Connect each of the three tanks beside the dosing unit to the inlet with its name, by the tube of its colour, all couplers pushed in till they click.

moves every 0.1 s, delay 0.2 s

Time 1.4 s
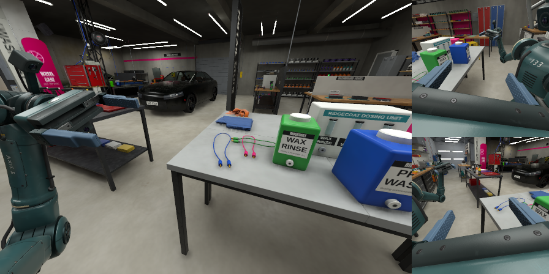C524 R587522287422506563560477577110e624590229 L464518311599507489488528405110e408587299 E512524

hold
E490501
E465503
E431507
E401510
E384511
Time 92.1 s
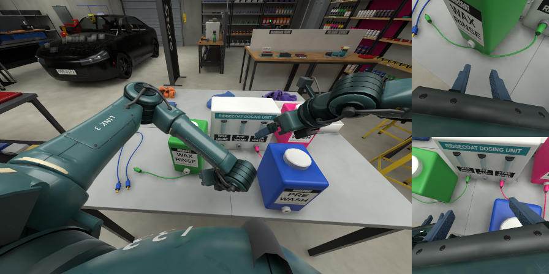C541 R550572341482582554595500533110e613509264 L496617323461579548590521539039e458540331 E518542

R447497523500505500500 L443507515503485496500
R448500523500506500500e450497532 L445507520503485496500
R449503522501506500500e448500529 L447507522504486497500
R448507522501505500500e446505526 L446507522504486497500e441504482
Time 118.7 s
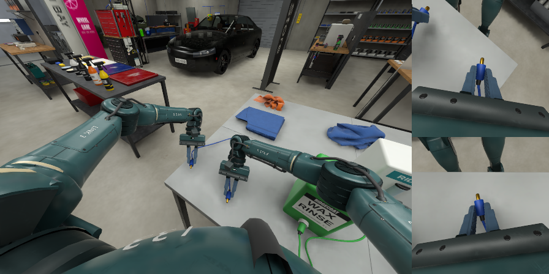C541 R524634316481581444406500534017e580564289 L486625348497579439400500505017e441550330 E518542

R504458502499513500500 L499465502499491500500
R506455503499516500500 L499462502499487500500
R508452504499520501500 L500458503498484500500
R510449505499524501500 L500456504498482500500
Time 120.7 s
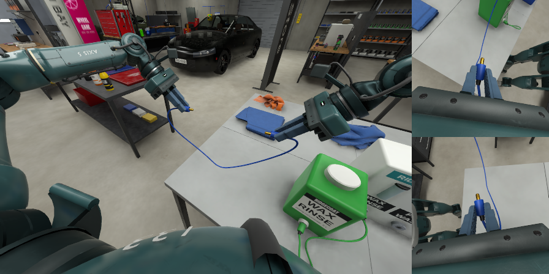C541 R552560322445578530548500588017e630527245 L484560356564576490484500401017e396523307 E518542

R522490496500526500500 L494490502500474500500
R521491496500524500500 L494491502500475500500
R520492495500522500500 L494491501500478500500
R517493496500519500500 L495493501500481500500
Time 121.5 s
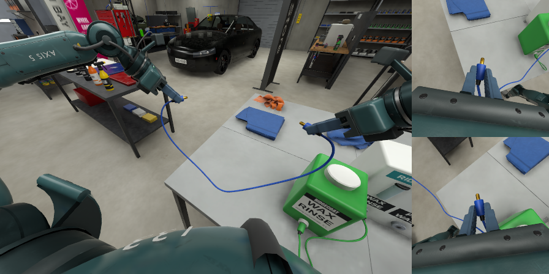C541 R568553319473577558591500542017e634523231 L480553357557576530546500411017e388522297 E518542

L499500500
hold
hold
L500500500500499500500
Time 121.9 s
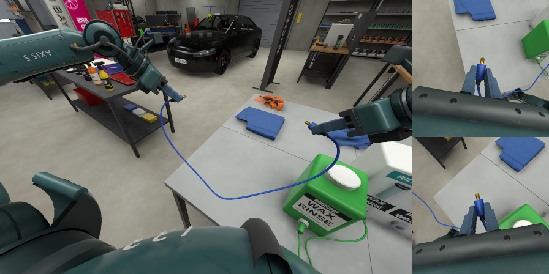C541 R569553318476577559593500538017e634523231 L480553356556576532550500413017e388522297 E518542

hold
hold
B499498497
B497494492
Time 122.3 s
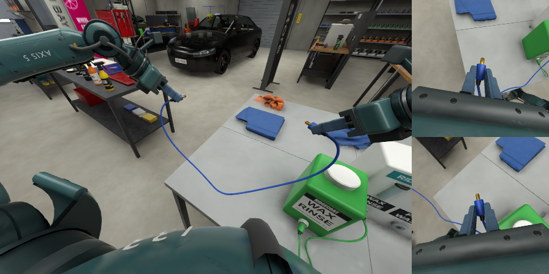C541 R569553318476577559592500538017e634523231 L480553357556576533550500414017e388522297 E518542

B495489485
B493484478
B491480472
B489476467
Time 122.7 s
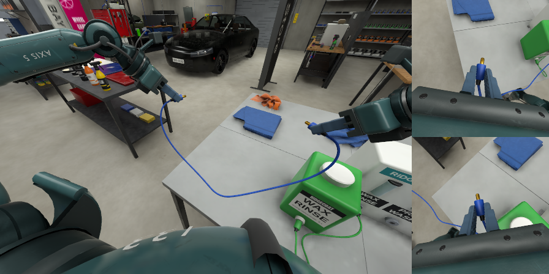C541 R569553318476577559592500538017e635523229 L480553357556576533550500414017e390522297 E518542

B487473462
B486470457
B484467453
B483465450
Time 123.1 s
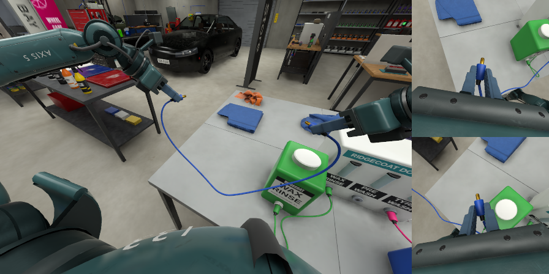C541 R569553318476577559592500538017e635523228 L480553357556576533550500414017e391522297 E518542

B482463447
B481462446
B481462446
B481462446
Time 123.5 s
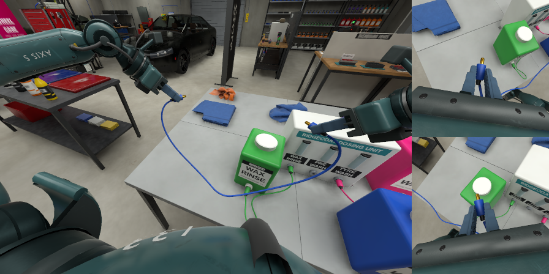C541 R569553318476577559592500538017e635523227 L480553357556576533550500414017e391522297 E518542

B482463446
B482464448
B483465451
B484467454
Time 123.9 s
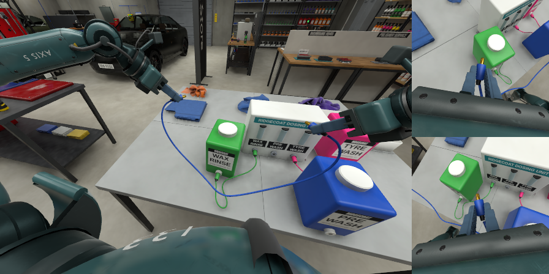C541 R569553318476577559592500538017e635523227 L479553357556576533550500414017e391522298 E518542

B486470457
B488474462
B489477467
B491481474
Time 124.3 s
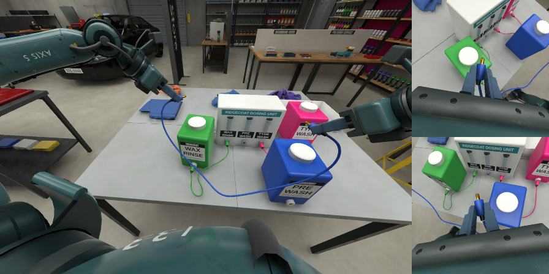C541 R569553318476577559592500538017e633523231 L479553357556576533550500414017e388522297 E518542

B493486480
B496490486
B498495492
hold
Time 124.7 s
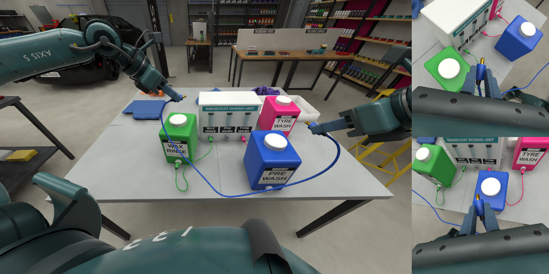C541 R569553318475577559592500538017e634524231 L479552357556576533550500414017e388522297 E518542

hold
hold
hold
hold
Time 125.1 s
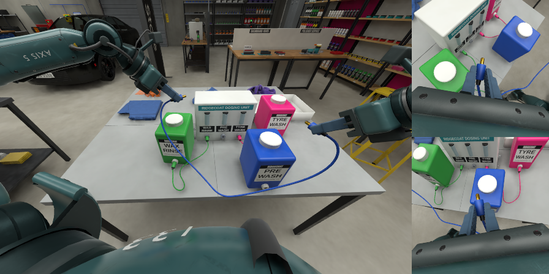C541 R569553318476577559592500538017e634523231 L480553357556576533550500414017e388522297 E518542

hold
hold
hold
hold
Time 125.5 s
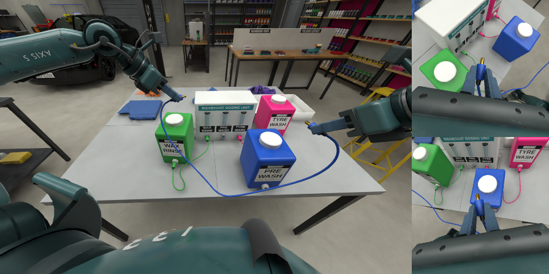C541 R569553318476577559592500538017e634523231 L479553357556576533550500414017e388522297 E518542

hold
hold
hold
R500508499 L504506502
R499519497499501501500 L509514505500499500500
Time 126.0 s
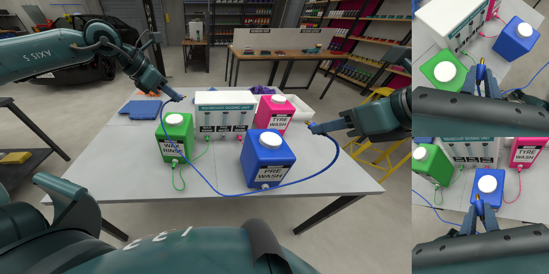C541 R569553318476577559592500538017e634523231 L479553357556576533550500414017e388522297 E518542

R499535496498503504500 L515525509499496500500
R498546495498505506500 L521533513498492499500
R497554493497507509500 L525541515498487498500
R497557492496508510500 L527544517497483497500e527491525
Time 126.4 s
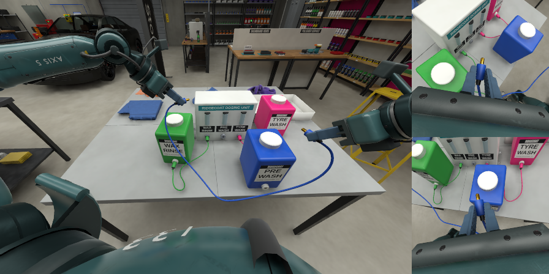C541 R569563317475577558593504535017e635529230 L484560359555577534553499415017e392521302 E518542

R497558492496508511500 L528544517497481497500e531497528
R497558492496509512500e502520496 L528544517497480496500e534506530
R497559492496509512500e501520497 L528545517497480496500e535513530
R498557493497509511500e500522499 L527543518497481496500e539515529
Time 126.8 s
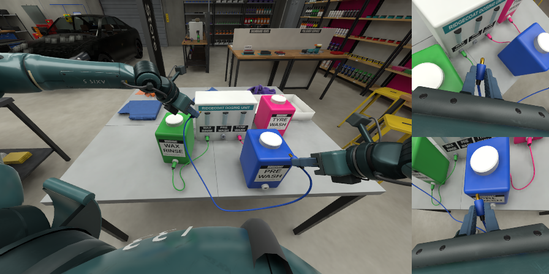C541 R568587314470576557595520524017e636538228 L495578366548577542572493431017e405520313 E518542

R498558493498509511500e499525500 L527544517498480495500e541520527
R498557494498509512500 L528544517498480495500
R497555494498508512500 L527544517498481495500
R497554493499508511500 L527545517498480495500
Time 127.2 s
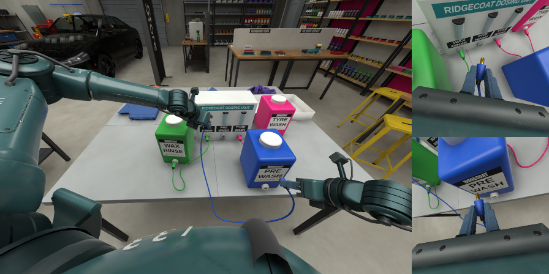C541 R567611311465573558593536510017e636548228 L506597373539577551588486454017e421528324 E518542

R498546493500506507500 L526544517499480495500
R499538494500504504500e493530493 L527543516499480495500e546535509
R500526497e494522494 L526542516499482495500e545533505
R500516498e496514496 L524540515500485496500e544531500
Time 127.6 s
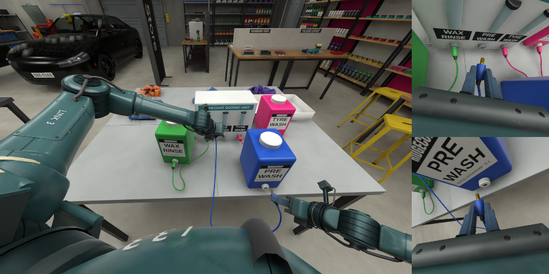C541 R565632309461569561587549501017e633561226 L517616380529576558596479480017e439543330 E518542

R500507499500500500500e498506499 L520534513500489497500e539524497
Re499502500 L516526510500493498500e531518496
L511516507
L506511504
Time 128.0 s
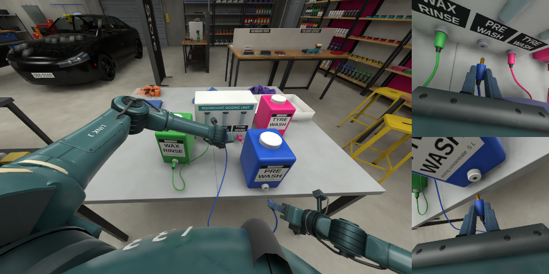C541 R565638308461568562587550500017e632565225 L527632386521576562597474499017e455554330 E518542

L503504502
hold
hold
L500500500
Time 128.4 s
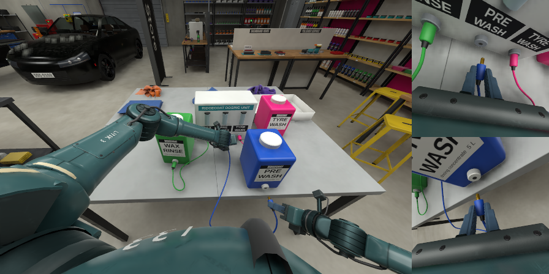C541 R565638308461568562587550500017e632565225 L529636387520575562597474500017e458556329 E518542

L500500501
L498502506500499500500
L497503510500497500500
L496503513499497500500
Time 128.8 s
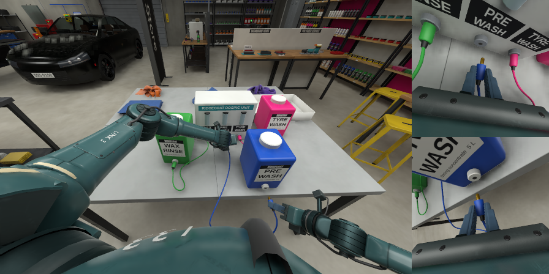C541 R565638308461568562587550500017e632565225 L529636388520575563597474500017e459557329 E518542

L496502513499497500500
L497501512
L499501509
L499500507
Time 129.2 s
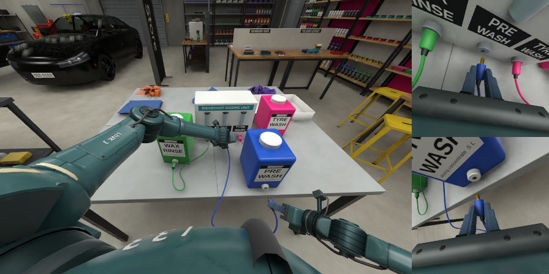C541 R565638308461568562587550500017e632565225 L528637393518576563596474505017e461558328 E518542

L499500506
L500500506
L500500505
hold
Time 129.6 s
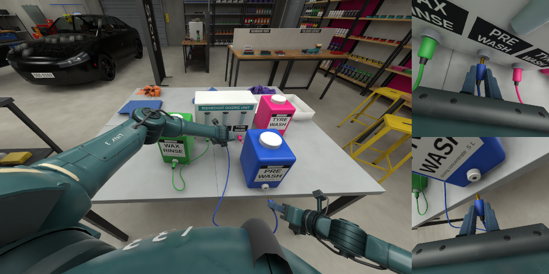C541 R565638308461568562587550500017e632565225 L527637396518576563596474504017e462559328 E518542

hold
L500501503
hold
hold
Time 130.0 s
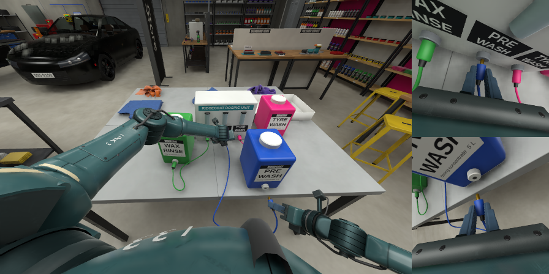C541 R565638308461568562587550500017e632565225 L527637397518576563596474505017e462559328 E518542

L499501507
L499501511
L499500515
L499500517
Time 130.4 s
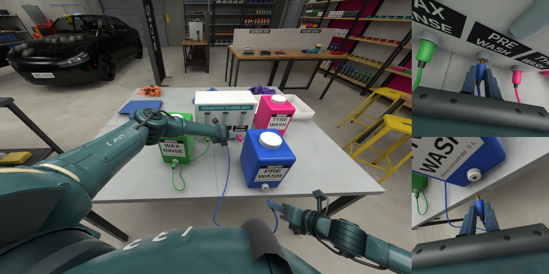C541 R565638308461568562587550500017e632565225 L527637398518576562596474505017e463559328 E518542

L498500520
L498500522
L498500523
hold
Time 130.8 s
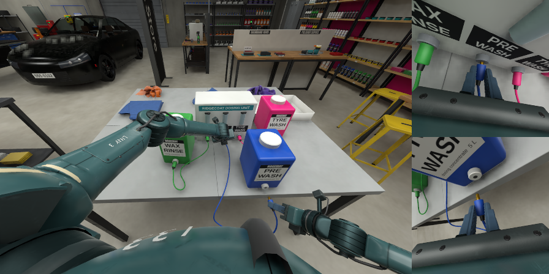C541 R565638308461568562587550500017e633565226 L528637400518578560597475505017e465560328 E518542

hold
hold
L499501518506499499500
L500502515507498499500
L500503515
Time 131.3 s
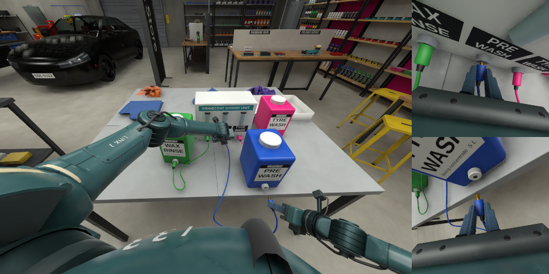C541 R565638308461568562587550500017e633565226 L528637400517578559597475505017e465560328 E518542

L499503517505499500500
L500503518
L502503520
L501503520504500499500
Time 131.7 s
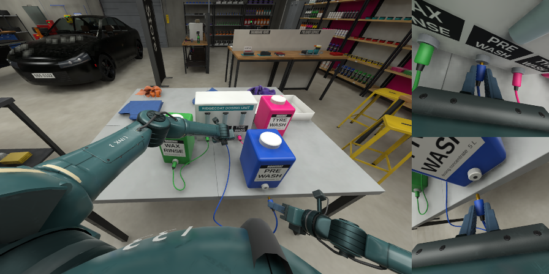C541 R565638309461568562587550500017e633565226 L528637400516577562597475506017e465560328 E518542

hold
hold
L501505519
L501506519
